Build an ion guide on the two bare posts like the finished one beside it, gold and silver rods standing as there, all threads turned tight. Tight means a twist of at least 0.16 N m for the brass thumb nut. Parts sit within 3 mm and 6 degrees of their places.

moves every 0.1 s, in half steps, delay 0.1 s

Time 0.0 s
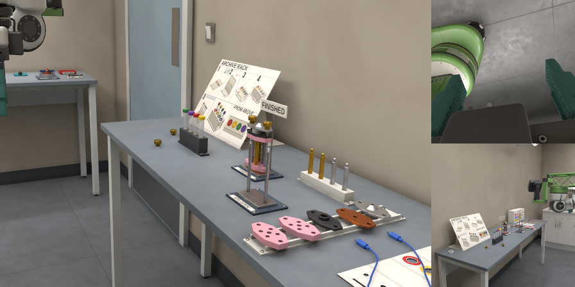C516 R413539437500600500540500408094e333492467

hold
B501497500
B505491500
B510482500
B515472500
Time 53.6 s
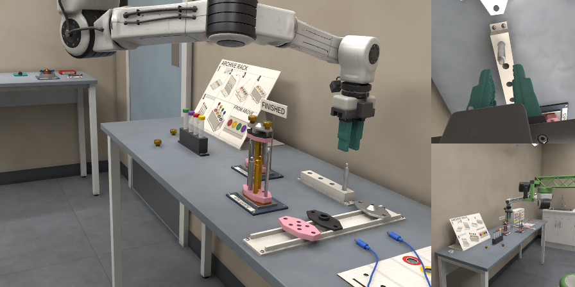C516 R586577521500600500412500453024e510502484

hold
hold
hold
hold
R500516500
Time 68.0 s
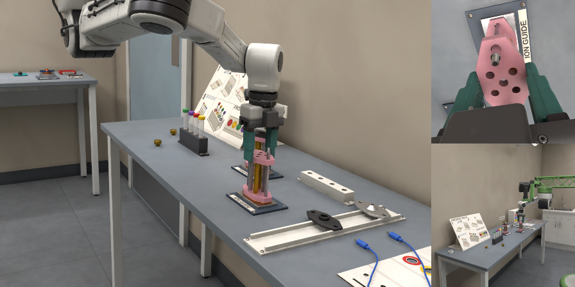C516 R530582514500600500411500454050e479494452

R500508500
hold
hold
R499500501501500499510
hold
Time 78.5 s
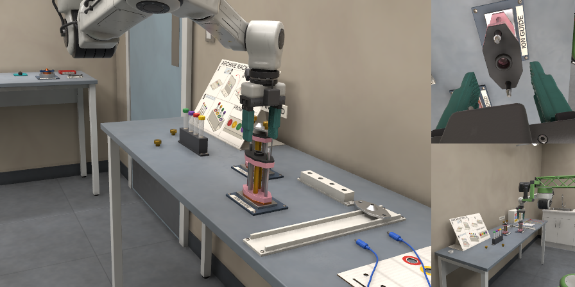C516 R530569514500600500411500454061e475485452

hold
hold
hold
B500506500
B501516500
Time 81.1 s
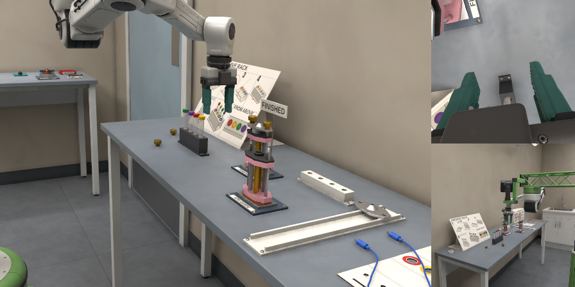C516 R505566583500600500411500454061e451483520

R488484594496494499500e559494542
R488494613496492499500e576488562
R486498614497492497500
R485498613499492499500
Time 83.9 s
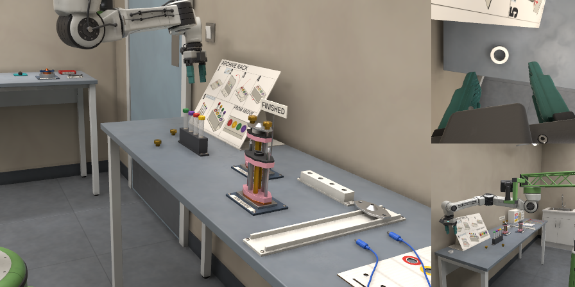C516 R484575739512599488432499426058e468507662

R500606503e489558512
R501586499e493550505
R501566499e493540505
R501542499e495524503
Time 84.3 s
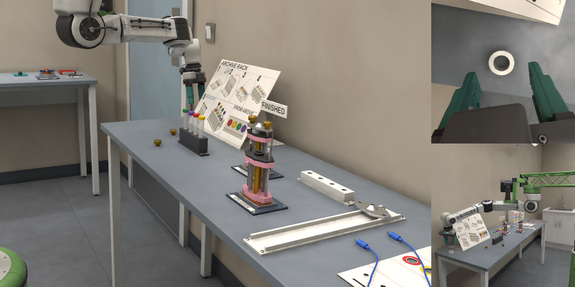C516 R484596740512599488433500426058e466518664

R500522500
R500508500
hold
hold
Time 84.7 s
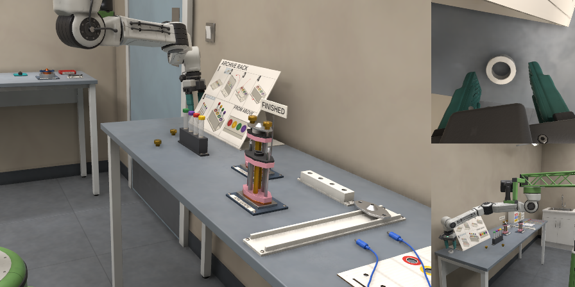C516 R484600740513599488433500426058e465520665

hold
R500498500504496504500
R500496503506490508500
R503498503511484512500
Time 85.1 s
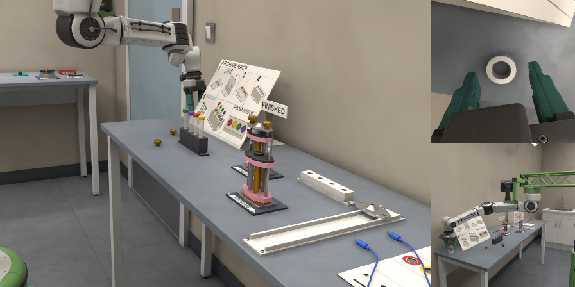C516 R484600741510599491435500424058e467520663

R502502504511482515500
R503502503511484515500
R500500503508486509500
R500502500506492505500
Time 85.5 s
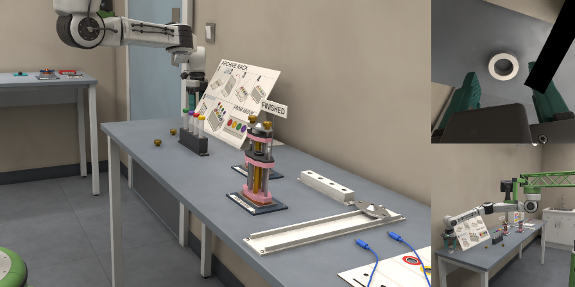C516 R485600741502600499445500416058e471521659

R500504500502496504500
R500502500500498503500
hold
hold
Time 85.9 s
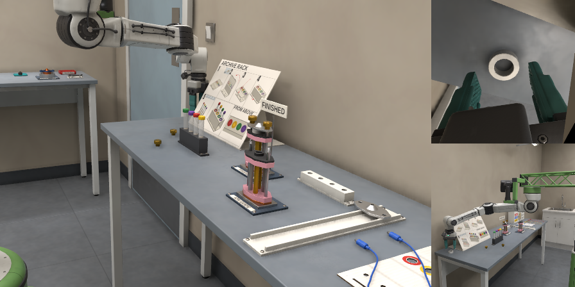C516 R485601741500600500447500415058e471522659

R499516499
R499532499
R499538499
R500532500500500500460
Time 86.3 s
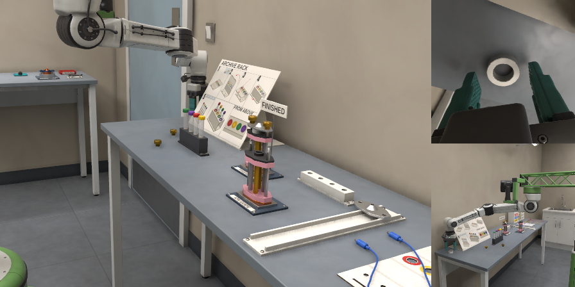C516 R484606741499600500447500415058e470525659

R500520500501500499460
R500512500501500499460
Re500496503
hold
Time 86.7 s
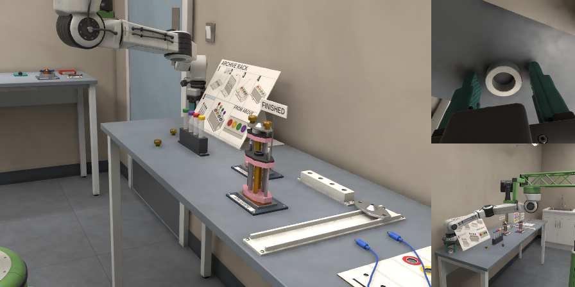C516 R485609741500600500447500415049e469526660

R499496501500500500460
R499498499500500500460
hold
hold
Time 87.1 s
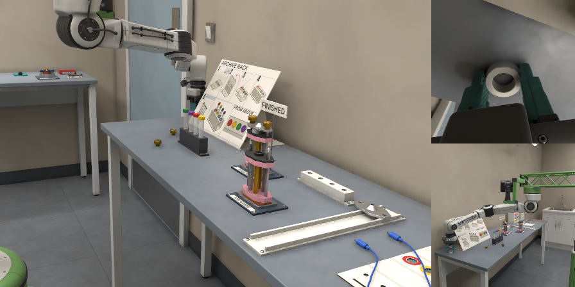C516 R485609741500600500447500415039e469526660

hold
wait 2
R500474500
R500444500
R500412500
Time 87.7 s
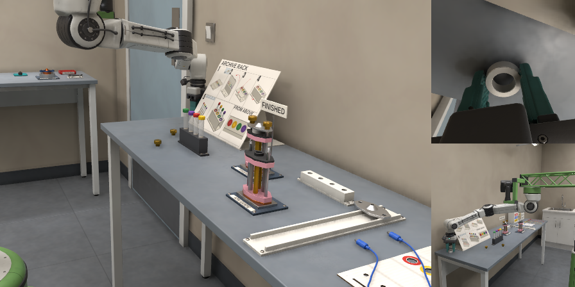C516 R485604741500600500447501415039e471523659

R500394500e515434492
R500384500
R500384497
R501390487e513438482
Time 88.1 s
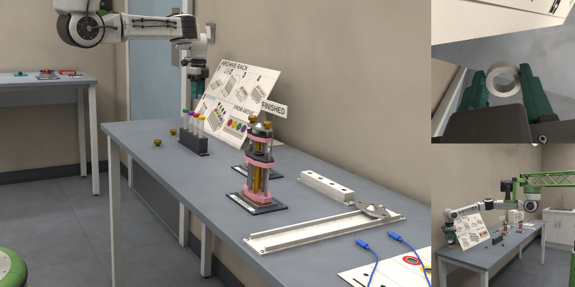C516 R485581741500600500447501415039e474510656

R506392473499502501500e518434468
R511412443499504501500e535438443
R515434417500506500500e549444415
R518464398500508500500e554460398
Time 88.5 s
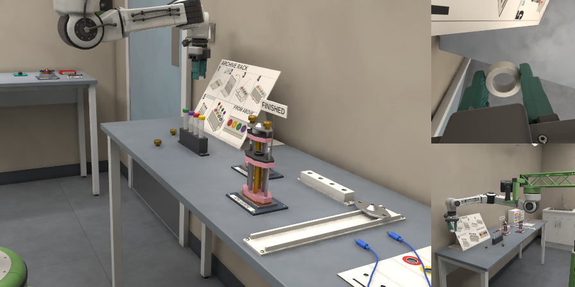C516 R487562730500600500444501417039e481496644

R520486391499508501500e549476394
R522500388499506501500e542482393
R521504387499506501500e534482391
R521504387499508501500e525480391
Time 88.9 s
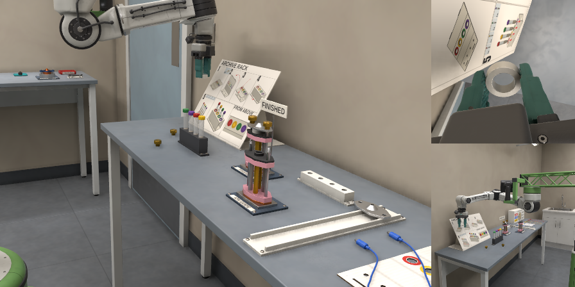C516 R491561707500600500440500420039e490491621

R521504387500508500500
R521504387500508500500
R522504388499508501500e505490392
R521502390499508501500e499488397
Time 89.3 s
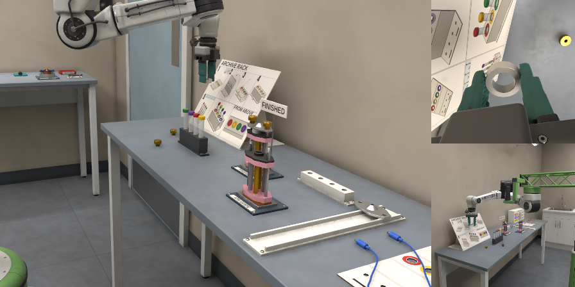C516 R496562683500600500436500423039e493489598

R521502390500508500500e491488396
R521502387500506500500e486490393
R521504387499506501500e480494396
R521504387499508501500e473492401
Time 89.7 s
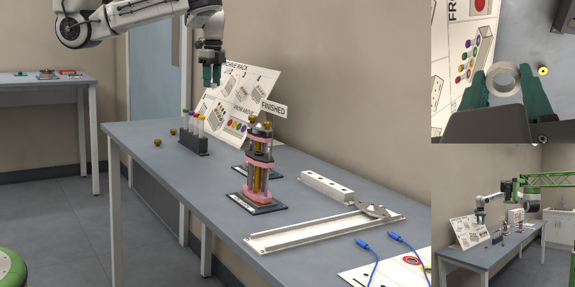C516 R501562660500600500432500427039e491486576

R521504390500508500500e468496401
R522502388500508500500e462496404
R522502388500508500500e457496407
R521502387500508500500e451498411
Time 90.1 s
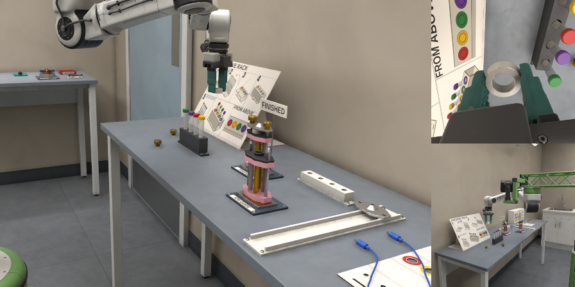C516 R506563636500600501428500431039e483486555

R519502388497506500500e450500418
R519504388497506500500e448500424
R521504390500508500500e444500428
R522504388500508500500e442502432
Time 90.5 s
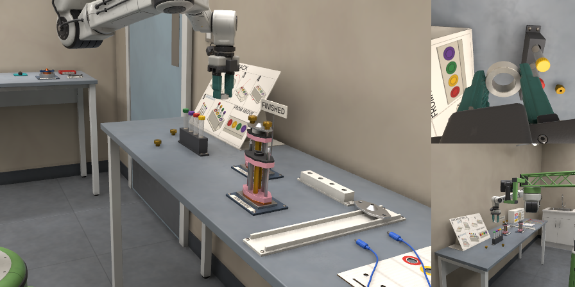C516 R510564613500600500424500435039e472486538

R522502388500508500500e443502441
R521502387500508500500
R521504387499508499500
R522504388499506499500
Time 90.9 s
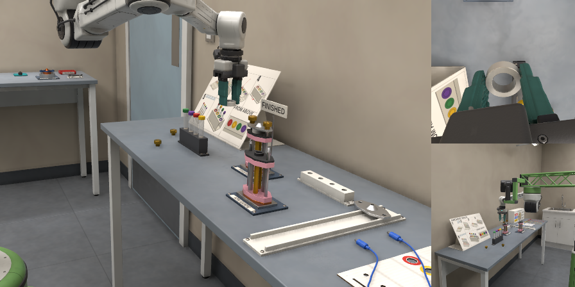C516 R515565589500600501421500439039e459487525

R521504390499506501500e451502464
R519502388499508501500
R522502388499508499500
R522504388500508500500
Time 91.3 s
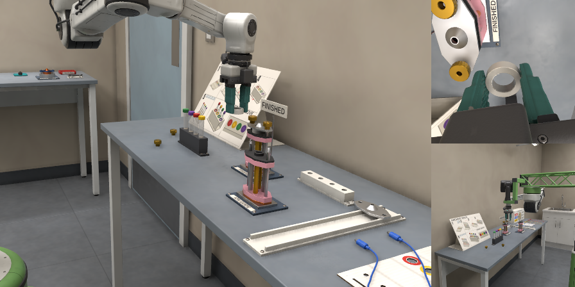C516 R520566565500600500418500443039e450489518

R521504387500508500500e468508479
R519502388500508500500
R521502390499508499500
R521504390499508499500
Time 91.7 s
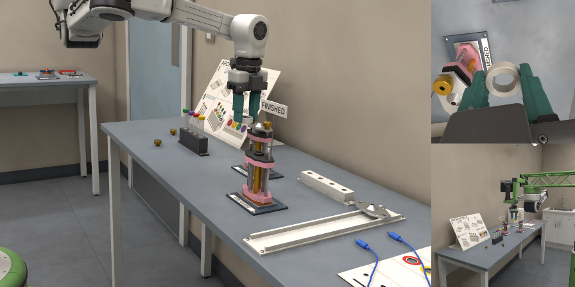C516 R525566541500600501414500448039e444492514

R521504390499506499500e493514493
R520506391500506500500e500514497
R519510401499506501500e507516501
R513524431
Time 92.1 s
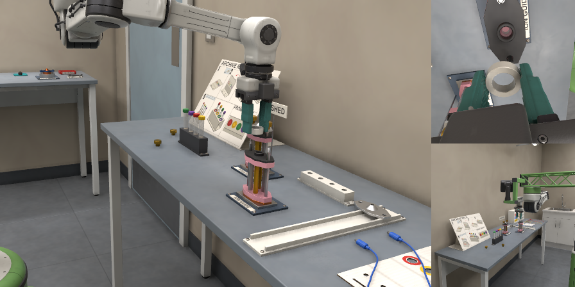C516 R529568519499600501412500452039e444496513

R508536464499502499500
R502534489
R500522497
hold
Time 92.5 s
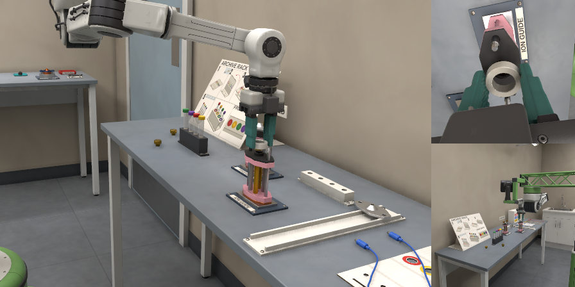C516 R530574514500600500412500453039e445500513

hold
hold
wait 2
R501500501
hold
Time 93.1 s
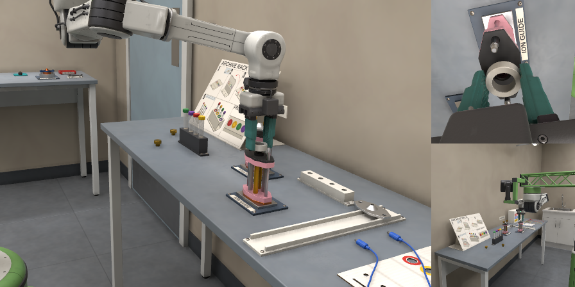C516 R530575514500600500412500453039e445501513

hold
R499498501
hold
hold
R500500500
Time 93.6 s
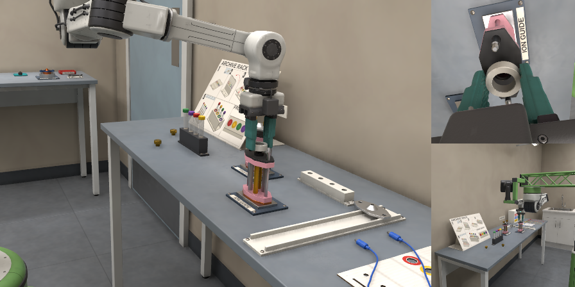C516 R530575514500600500412500453039e445501513

R501504499
R503508500
R501510501
R499510501
R500510500
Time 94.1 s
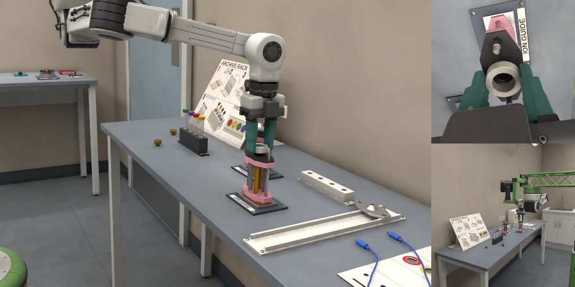C516 R530577514500600500412500453039e446502513

R500512500
hold
hold
hold
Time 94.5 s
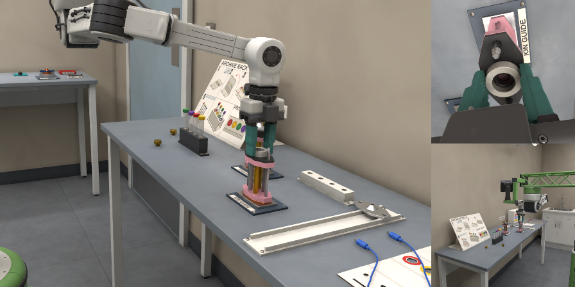C516 R530578514500600500412500453039e446503513

R500500500500500500510
hold
hold
hold
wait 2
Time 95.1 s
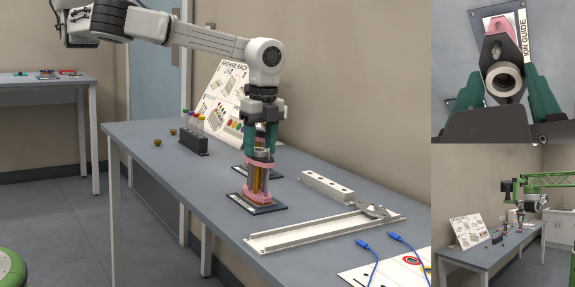C516 R530579514500600500412500453049e446503513

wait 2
R499484499
R499466499
R500450500e495466503
R500444500
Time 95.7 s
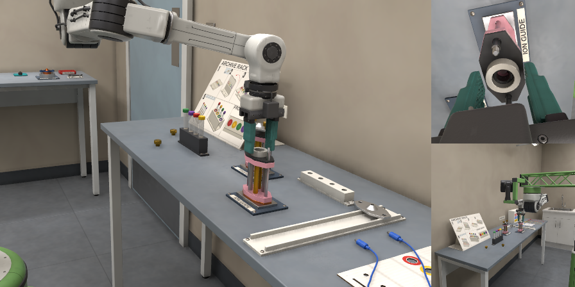C516 R530574514500600500412500453049e445499513

R500450500
R500464500
R499482501
hold
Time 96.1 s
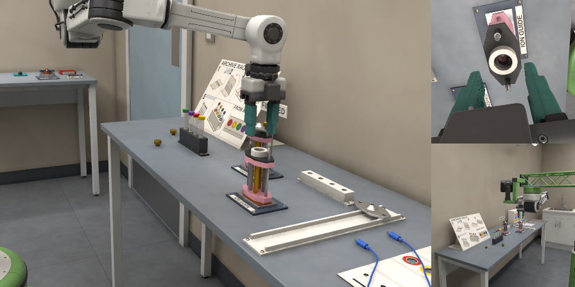C516 R530565515500600500412500453049e445495513

R500500500
hold
hold
B500499500
B499494500
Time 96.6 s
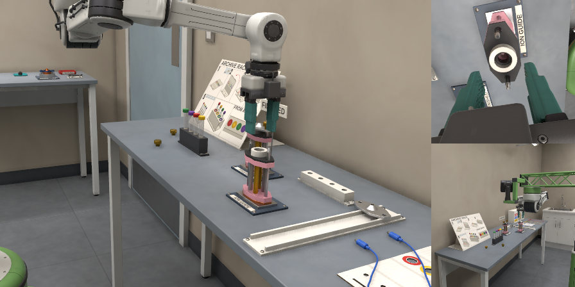C516 R530565514500600500412500453049e445495513

B498487500
B497480500
B496474500
B496468500
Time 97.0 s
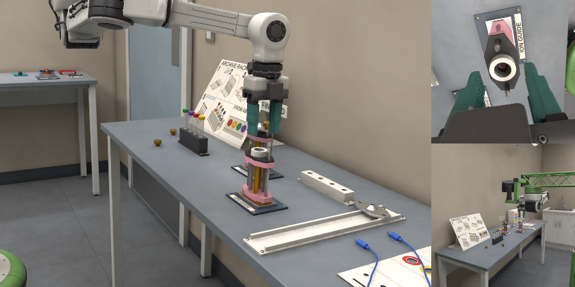C516 R532565508500600500412500453049e447495505

B495463500
B494459500
B494455500
B494452500
